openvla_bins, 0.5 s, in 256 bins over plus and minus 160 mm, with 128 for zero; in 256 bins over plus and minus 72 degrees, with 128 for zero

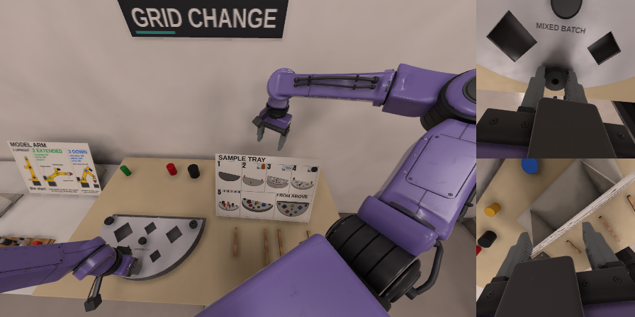R 120 -63 598, 0 66 75, 81 44 -38, 74. L -369 385 556, 0 66 75, 99 9 -8, 30. Base. Camera 733, 0 -66 -75

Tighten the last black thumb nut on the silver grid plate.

128 128 128 128 128 128 202 128 128 128 128 75 68 115 128 128 128
